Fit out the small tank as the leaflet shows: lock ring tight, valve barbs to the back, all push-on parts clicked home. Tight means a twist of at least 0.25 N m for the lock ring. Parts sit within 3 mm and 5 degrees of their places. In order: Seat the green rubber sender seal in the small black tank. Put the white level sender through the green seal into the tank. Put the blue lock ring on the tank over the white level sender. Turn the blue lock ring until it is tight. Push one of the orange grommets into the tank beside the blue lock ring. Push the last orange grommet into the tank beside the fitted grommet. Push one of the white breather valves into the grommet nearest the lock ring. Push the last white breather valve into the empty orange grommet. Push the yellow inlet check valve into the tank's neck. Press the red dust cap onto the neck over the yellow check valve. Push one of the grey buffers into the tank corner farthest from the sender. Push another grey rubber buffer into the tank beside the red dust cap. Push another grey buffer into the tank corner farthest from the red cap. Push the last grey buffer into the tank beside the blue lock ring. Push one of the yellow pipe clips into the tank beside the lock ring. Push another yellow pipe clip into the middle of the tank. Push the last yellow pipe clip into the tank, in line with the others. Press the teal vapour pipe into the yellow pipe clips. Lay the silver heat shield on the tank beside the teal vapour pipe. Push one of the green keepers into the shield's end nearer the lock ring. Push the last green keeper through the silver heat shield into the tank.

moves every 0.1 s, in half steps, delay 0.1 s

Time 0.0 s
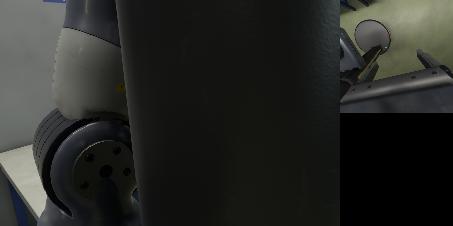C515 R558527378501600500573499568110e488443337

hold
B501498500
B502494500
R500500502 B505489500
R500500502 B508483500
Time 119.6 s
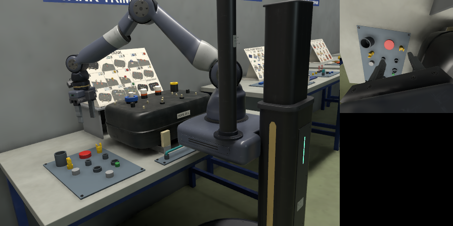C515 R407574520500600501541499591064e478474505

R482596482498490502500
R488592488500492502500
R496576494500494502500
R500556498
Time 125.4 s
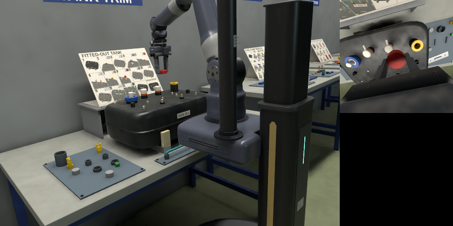C515 R491539593500600500571500571049e529448524

R557544551502508498500
R534546530502506498500
R512538510
R504522500
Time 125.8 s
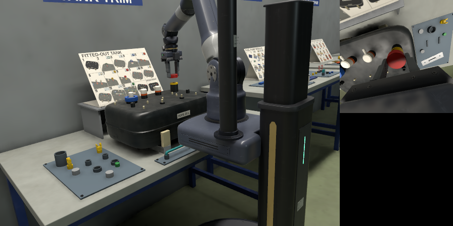C515 R503548604500600501575499566049e531452533

hold
hold
hold
R500508498
R500516498
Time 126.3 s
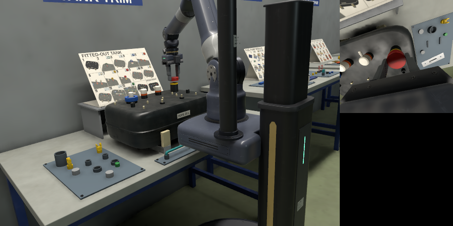C515 R503551604500600501575499566049e531452534

R500520498
R500520498
R500522498
R502522500
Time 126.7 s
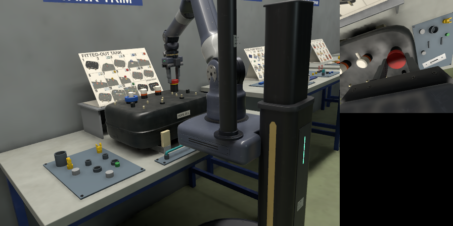C515 R503554604500600501575499566049e530453535

R502518500
R502518498
R502518498
R502516498
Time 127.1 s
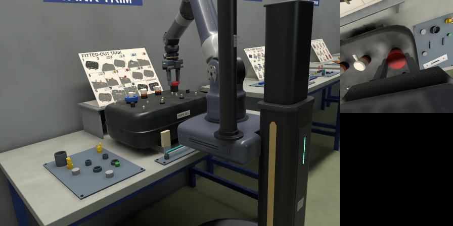C515 R503557604500600501575499566049e530454537

R502506498
R502496498
R502494500
hold
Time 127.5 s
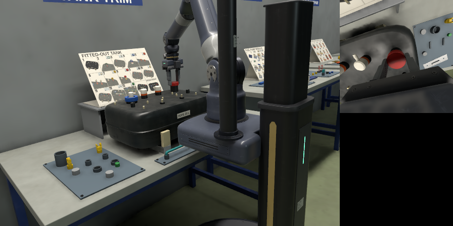C515 R503557604500600501575499566049e530454536

hold
R500496500500500500513
R500498500
R502500498
hold
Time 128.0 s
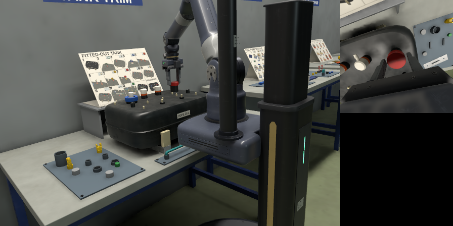C515 R503557604499600501575500566059e530454536

R502496498
R500492498
R500478500
R504462502
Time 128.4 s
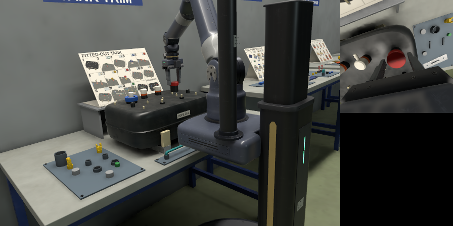C515 R503556604500600501575499566062e530454536

R520448518
R539446537500500500480
R557468559
R569500571
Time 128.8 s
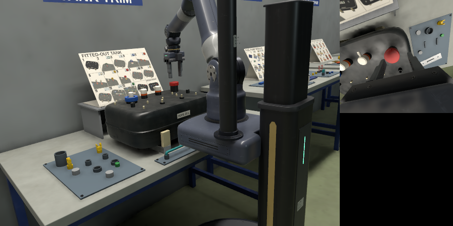C515 R507546608500600501575499566060e532452535

R573530573
R565550565
R555572555
R545588545
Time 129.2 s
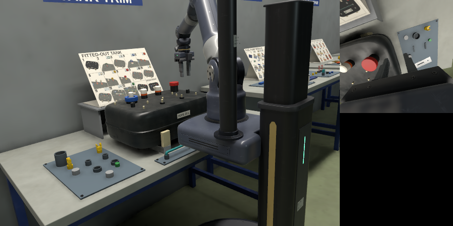C515 R522551623500600501575500566042e537459546

R534598534
R526602524
R516604516
R512606512
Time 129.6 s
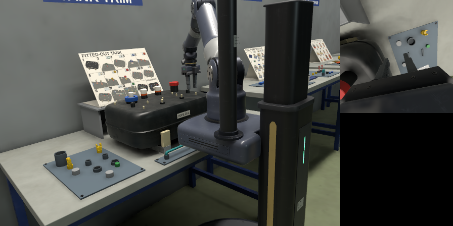C515 R530572631500600501575500566042e539470559

R508604506
R504594502
R502574500
R500548500
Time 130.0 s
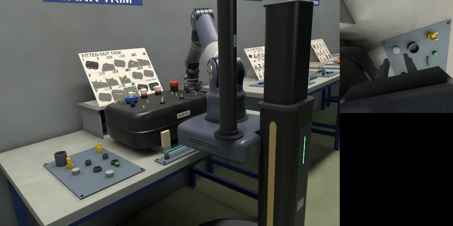C515 R532594633500600501575499566042e539482568

R500524498
hold
hold
hold
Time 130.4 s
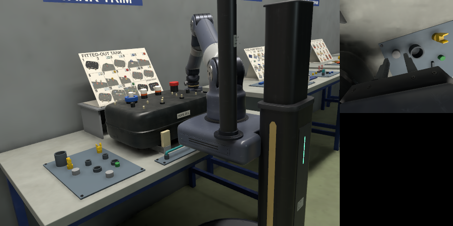C515 R532601633500600501575499566042e538486570

hold
hold
R500498496
hold
R500498498
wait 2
R500510500
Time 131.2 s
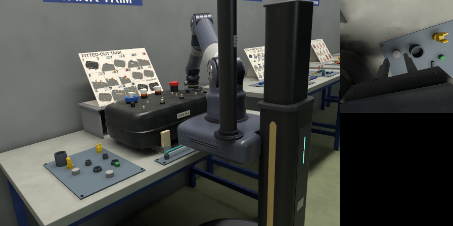C515 R532601633500600501575499566042e538485570

R500524500
R500534500
R500534500
R500532498
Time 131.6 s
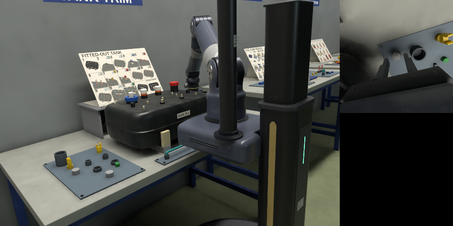C515 R532605633500600501575499566042e538488572

R500524498
R500514498
hold
hold
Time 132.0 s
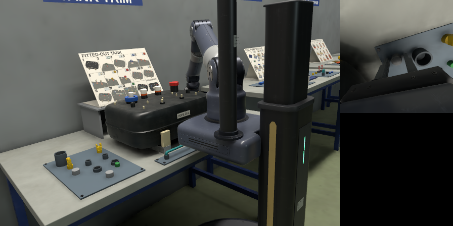C515 R531611633500600501575499566042e538492574

R502498498500500500460
R502498500500500500460
R500498500500500500464
R500500498
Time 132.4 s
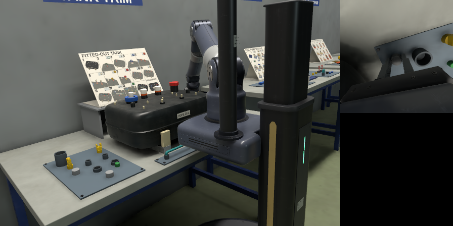C515 R532611634500600501575499566028e538492574

hold
hold
R500484498
R500464498
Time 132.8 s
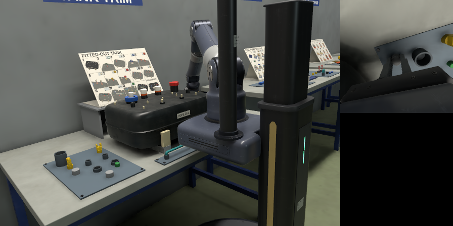C515 R532611634500600501575499566024e538492574

R500436498
R502416496
R500404490
R500398484
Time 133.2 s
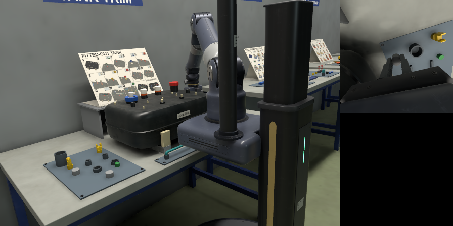C515 R532597633500600501575499566024e538484570

R500398478
R500400468
R497404458
R497410448
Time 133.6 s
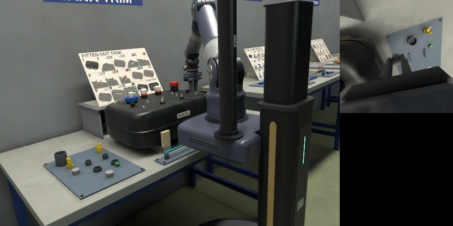C515 R531578629500600501575499566024e539470559

R499420436
R499428424
R497442416
R497454410
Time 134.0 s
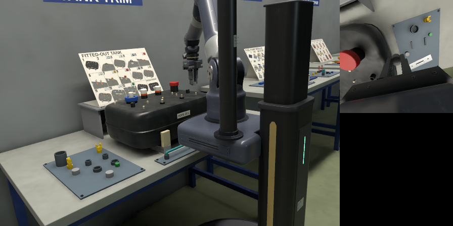C515 R531558613500600502575499566024e540456543

R497466404
R495474398
R495486398
R497498398
